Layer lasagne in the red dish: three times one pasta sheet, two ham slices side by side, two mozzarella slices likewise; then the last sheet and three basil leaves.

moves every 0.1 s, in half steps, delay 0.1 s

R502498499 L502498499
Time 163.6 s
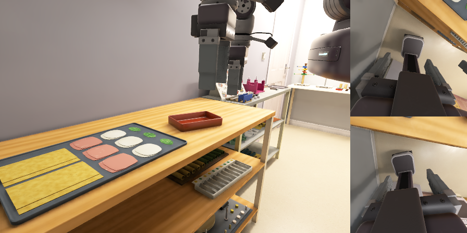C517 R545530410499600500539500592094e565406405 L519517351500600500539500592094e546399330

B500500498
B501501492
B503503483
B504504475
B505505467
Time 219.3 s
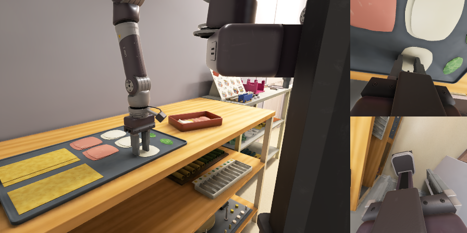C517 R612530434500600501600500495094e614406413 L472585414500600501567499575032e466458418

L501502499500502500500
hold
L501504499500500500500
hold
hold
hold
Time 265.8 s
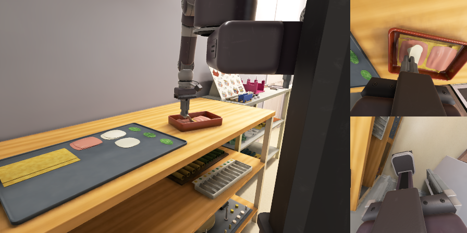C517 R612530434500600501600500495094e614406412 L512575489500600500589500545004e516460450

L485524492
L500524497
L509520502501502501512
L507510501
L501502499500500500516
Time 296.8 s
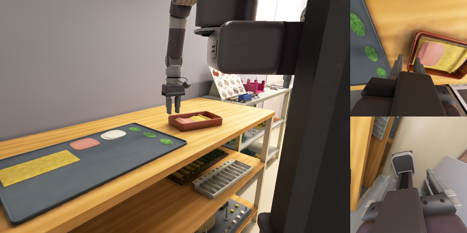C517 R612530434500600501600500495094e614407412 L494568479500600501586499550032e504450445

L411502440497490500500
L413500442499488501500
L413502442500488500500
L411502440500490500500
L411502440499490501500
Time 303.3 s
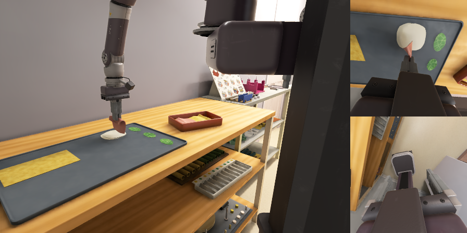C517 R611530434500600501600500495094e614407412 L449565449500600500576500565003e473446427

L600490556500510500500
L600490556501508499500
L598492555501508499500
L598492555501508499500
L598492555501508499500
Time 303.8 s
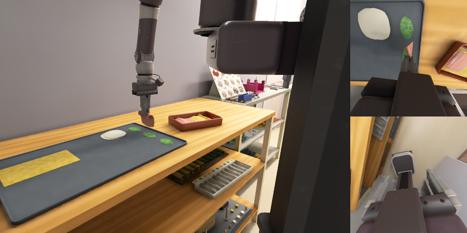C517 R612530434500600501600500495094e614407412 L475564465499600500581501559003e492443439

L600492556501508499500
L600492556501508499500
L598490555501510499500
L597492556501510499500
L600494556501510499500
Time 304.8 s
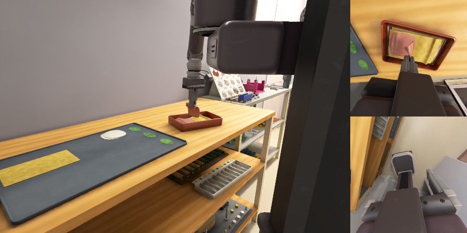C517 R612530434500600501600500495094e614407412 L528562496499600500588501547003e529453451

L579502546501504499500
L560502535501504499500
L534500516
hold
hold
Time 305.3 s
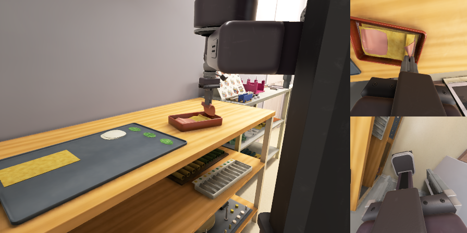C517 R612530434500600501600500495094e614407412 L544563505500600500589500545003e536461451

hold
hold
hold
L490518494
L478536489
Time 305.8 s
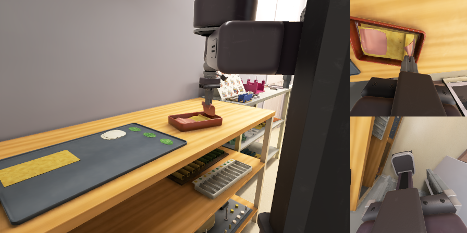C517 R612530434500600501600500495094e614407412 L543564505500600500589500545003e536463451

L471538485
L471530485
L472530483
L473530482
L481528486
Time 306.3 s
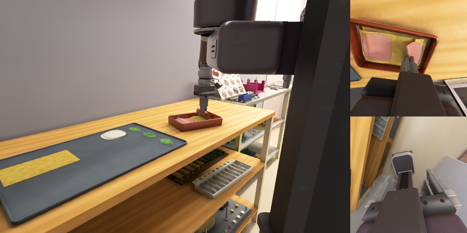C517 R612530434500600501600500495094e614407412 L535574501500600500589500545003e531468451

L488524492
L499522499
L507520501500500500513
L507510501
L501502499501500501529
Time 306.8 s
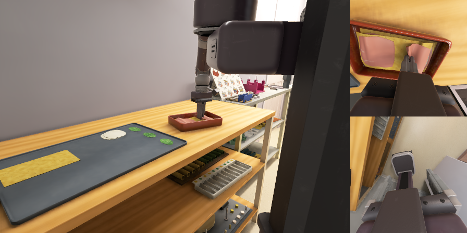C517 R612530434500600501600500495094e614407412 L534580501500600500589500545015e531474451

L497498495
L497498495
L497498497
hold
hold
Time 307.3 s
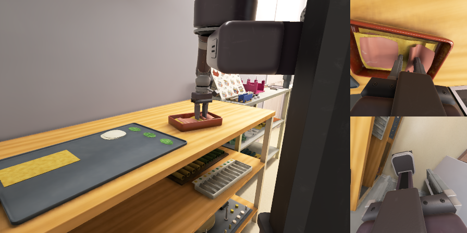C517 R612530434500600501600500495094e614407412 L534580500499600500589500545032e531473451

hold
L498466496
L491436492
L462438480500496500500
L430458462499492499500
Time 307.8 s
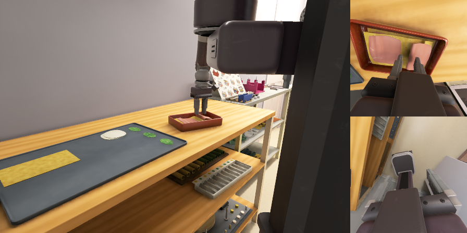C517 R612530434500600501600500495094e614407412 L528570498500600501588500547032e528462451

L409478452499490499500
L401494449500488500500
L399502448500488500500
L402502448499488501500
L402500448499488501500
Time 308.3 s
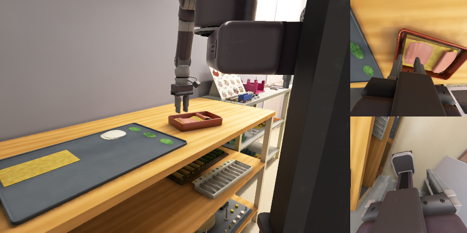C517 R612530434500600501600500495094e614407412 L504569486500600501584499555032e511453448

L402500448500488500500
L402502448500488500500
L399502448499488501500
L400502447499488501500
L402502448499488501500
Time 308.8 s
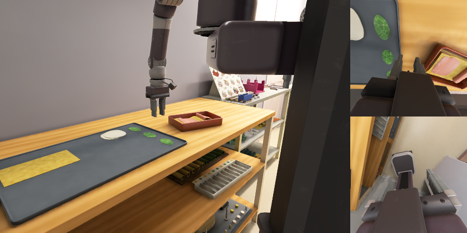C517 R612530434500600501600500495094e614407412 L477570473501600501577499564032e492452441

L402502448499488501500
L401502449499486501500
L403508449499486501500
L403516449500486503500
L406530452501490501500
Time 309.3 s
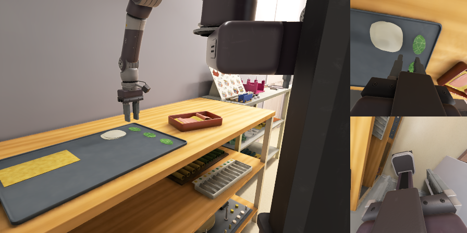C517 R611530434500600501600500495094e615407412 L447573458501600500568499574032e474456430

L415542457e450558466
Re499498507 L435546464e471536482
L456542474
L478528486
hold
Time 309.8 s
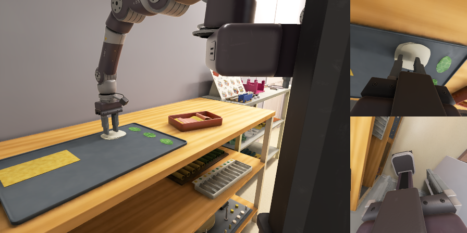C517 R611530434500600501600500495094e614406413 L434583452501600500567499574032e465470424

hold
hold
hold
hold
hold
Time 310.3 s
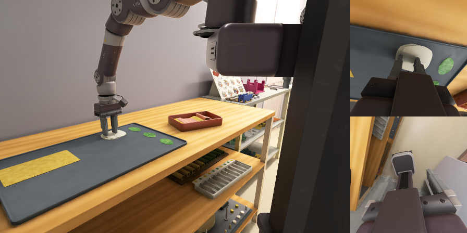C517 R611530434500600501600500495094e614406413 L434583452500600500567499574032e465470424

L501496501
hold
hold
L503498497
hold
L501502499
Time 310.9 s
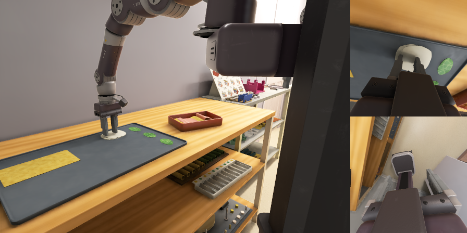C517 R612530434500600501600500495094e614406413 L434583452500600500567499574032e465470424

L501510499
L501510499
L501504499
hold
hold
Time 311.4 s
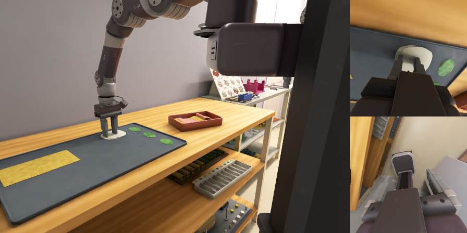C517 R612530434500600501600500495094e614406413 L434584452500600500567500574032e465472424

L503504500500500500490
L503504500500500500490
L504504498500500500490
L504504498500500500490
L506504500500500500494
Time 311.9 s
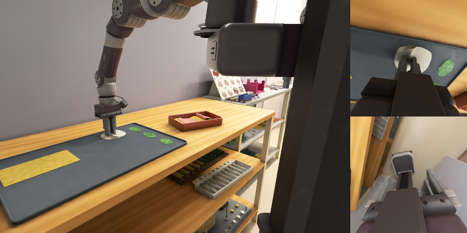C517 R612530434500600501600500495094e614406413 L434584452500600500567500574014e466472424

L506504500500500500493
hold
L504504498
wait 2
L513476503
L523446507
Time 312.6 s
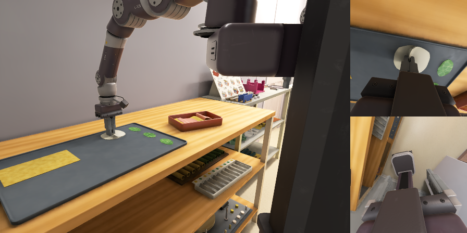C517 R612530434500600501600500495094e614406413 L435584453500600500567500574005e466469425

L539426516
L558424522
L574436531500508500500
L586454539499516499500
L592472541499516499500
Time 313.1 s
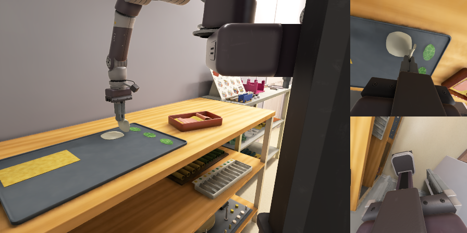C517 R612530434500600501600500495094e614406413 L451566461499600500571500570004e475450432

L595482541499514499500
L596486542501514499500
L595486544501514499500
L595488541500516500500
L596488542500516500500
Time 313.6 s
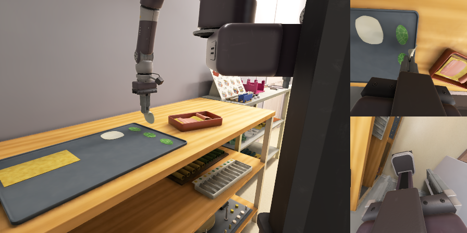C517 R612530434500600501600500495094e614406413 L476563473499600500580501560004e492445442

L596490542500514497500
L596492542500512497500
L595496544501512499500
L595498544501510499500
L596500542501510499500
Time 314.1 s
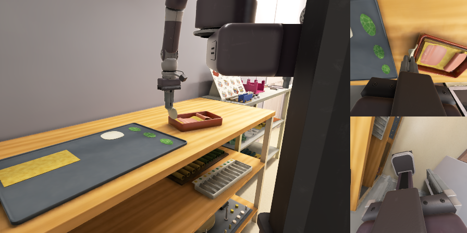C517 R612530434500600501600500495094e614406413 L502562485500600500586500551004e509445448

L592502541500510500500
L577502533500508500500
L558502525501506499500
L531500514
hold
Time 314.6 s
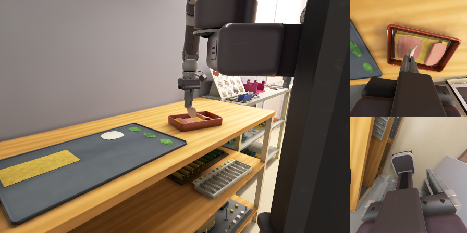C517 R612530434500600501600500495094e614406413 L519563493500600500589500545004e522450451

L501498499
hold
hold
hold
hold
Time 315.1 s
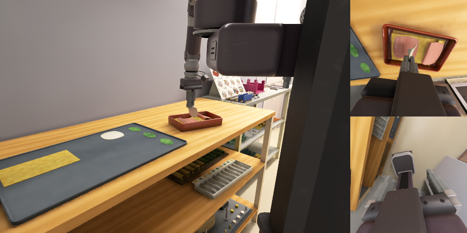C517 R612530434500600501600500495094e614406413 L520563493500600500589500545004e522450451

hold
hold
hold
hold
hold
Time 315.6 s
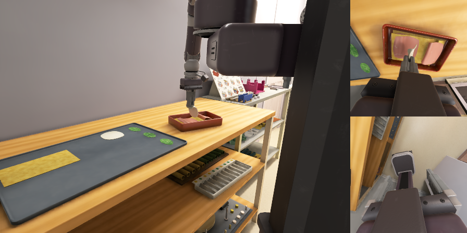C517 R612530434500600501600500495094e614406413 L520563493500600500589500545004e522450451

L488514492
L475532486
L471536482
L471532482
L471528482
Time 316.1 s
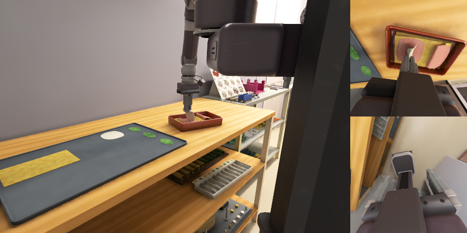C517 R612530434500600501600500495094e614406413 L515569491500600500589500545004e517455451

L472526483
L482526487
L494524495
L507524501
L513520503500500500512
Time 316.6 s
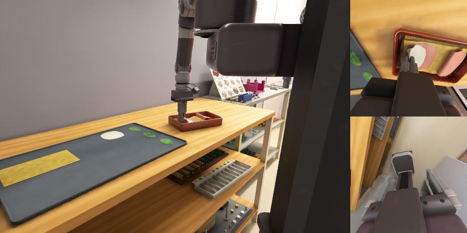C517 R612530434500600501600500495094e614406413 L510577488500600500589500545004e515461451

L509510502
L501502499501500501527
L496498496
hold
hold
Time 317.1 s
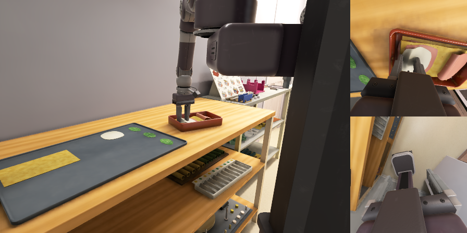C517 R612530434500600501600500495094e614406413 L510579489500600500589500545031e515463451

L500498497
hold
hold
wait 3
L501498496
hold
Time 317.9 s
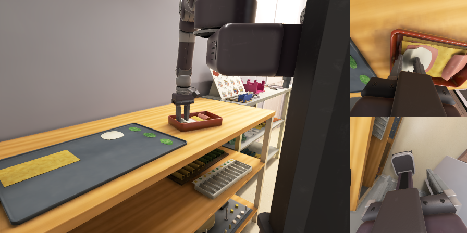C517 R612530434500600501600500495094e614406413 L510579488500600500589500545031e515463451

hold
hold
L501472499
L504446501
L522444509
L544456517499500499504
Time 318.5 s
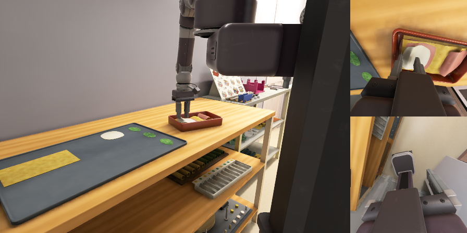C517 R612530434500600501600500495094e614406413 L511572489500600500589500545031e517455451

L564472530
L579488538500500500500
L583498539
L577502536
L557510526
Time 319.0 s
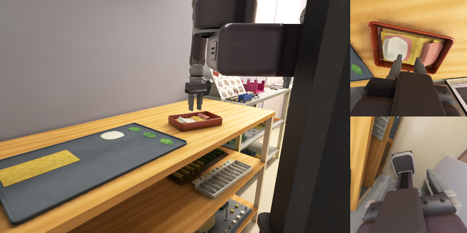C517 R612530434500600501600500495094e614406413 L532568499500600500589500545035e530459452

L535522515501500499503
L516532506
L504534501
L500522497
hold
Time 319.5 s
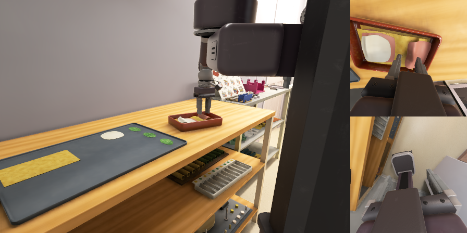C517 R612530434500600501600500495094e614406413 L537575501500600500589500545038e532469452

hold
hold
hold
hold
L500500500500500500491
L501502501500500500482
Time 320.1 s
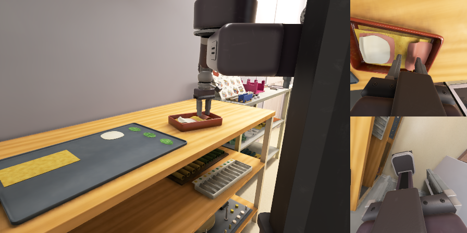C517 R612530434500600501600500495094e614406413 L537576501500600500589500545033e532469452

L503502500
L503500500500500500490
L503500500
L504500498500500500490
hold
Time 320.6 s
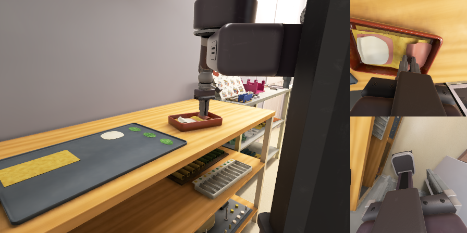C517 R612530434500600501600500495094e614406413 L538576502500600500589500545000e533471452

L501498499
hold
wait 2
L509498502
L516496506501500501500
L519502506
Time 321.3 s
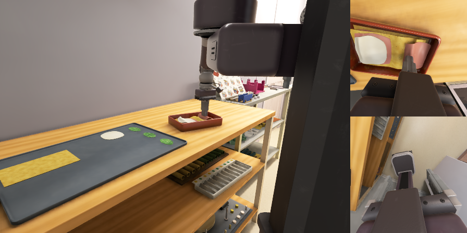C517 R612530434500600501600500495094e614406413 L540576503500600500589500545000e534472452

L516506506
L510510501
L501510499
L497510497
L497506497
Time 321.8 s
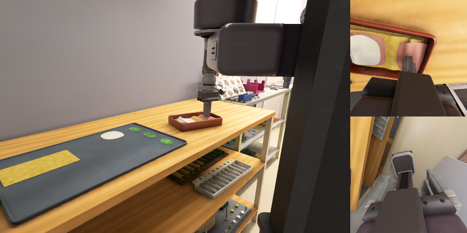C517 R612530434500600501600500495094e614406413 L542579504500600500589500545000e535477451

L500502497
hold
hold
hold
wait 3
L496500496
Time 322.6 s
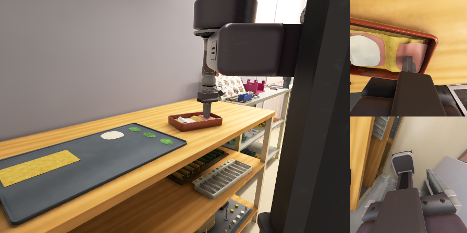C517 R612530434500600501600500495094e614406413 L542580504500600500589500545000e535477451

L490500494
L487500491
L487498491
hold
hold
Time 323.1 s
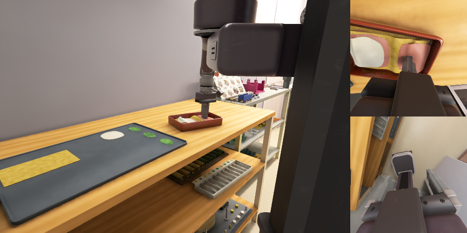C517 R612530434500600501600500495094e614406413 L539580502500600500589500545000e534475451

L500498497
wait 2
L496500496
L491500492
L488500492
L488498492
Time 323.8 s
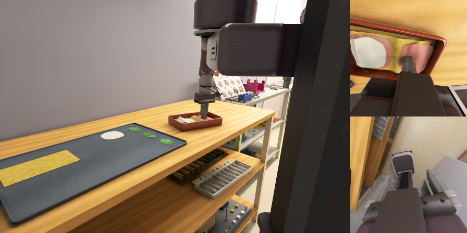C517 R612530434500600501600500495094e614406413 L537581502500600500589500545000e533475451

hold
L498498496
hold
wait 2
L500468497
L493440493
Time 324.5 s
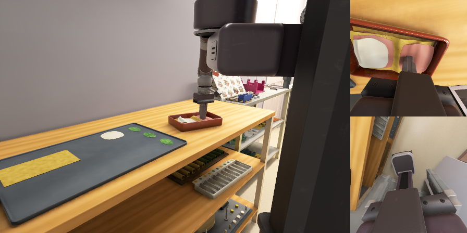C517 R612530434500600501600500495094e614406413 L536576501500600501589500545000e532471452

L466438481500498500500
L438452467499494499510
L417472458499490499508
L406492452500488500500
L403502449499490501503
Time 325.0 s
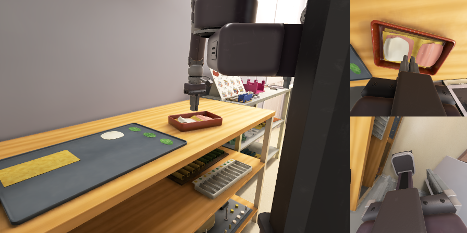C517 R612530434500600501600500495094e614406413 L519568493501600501586499551006e521455451

L404502452499490501507
L405500451499488501500
L405500451500488500504
L403502449500490500500
L405500451499490501503
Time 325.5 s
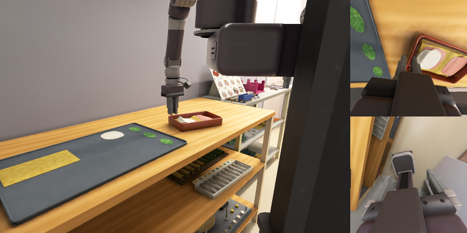C517 R612530434500600501600500495094e614406413 L493569480501600501581499559017e502451447

L405502451499490501500
L405502451499490501504
L406500452499488501500
L406500452500488503504
L406502452500490503500
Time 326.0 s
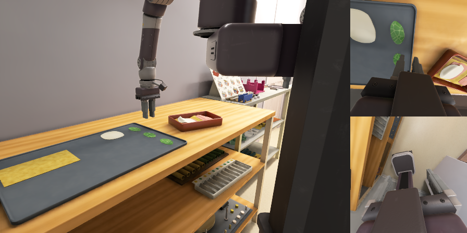C517 R612530434500600501600500495094e614406413 L464570466501600500574500568028e484452438

L406504452500490500504
L406508452500488500500
L406516452500486503500
L412532454
L421544460
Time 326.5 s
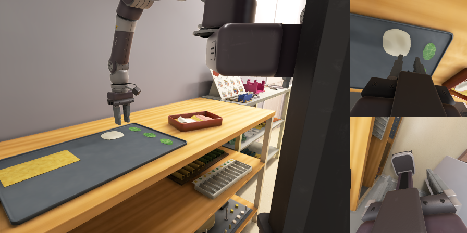C517 R611530434500600501600500495094e614406413 L439576454501600500567499574032e469460427

L440544468
L459540477
L481524488
L496506496
hold
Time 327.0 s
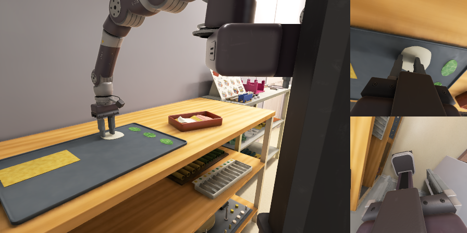C517 R611530434500600501600500495094e615406413 L432584450500600500567500574032e464471422

L501498499500500500500
L501498499
hold
hold
L504504498
L504510498
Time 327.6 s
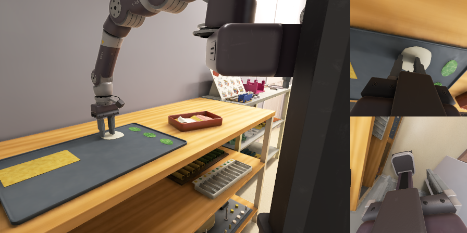C517 R611530434500600501600500495094e614406413 L432584450500600500567500574032e464472422

L504508498
hold
hold
hold
L501504499500500500490
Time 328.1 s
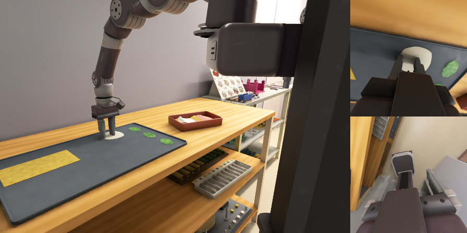C517 R612530434500600501600500495094e614406413 L432585450500600500567500574032e465473422

L503504500500500500490
L503504500500500500490
L504504498500500500490
L506504500500500500490
L506504500500500500495
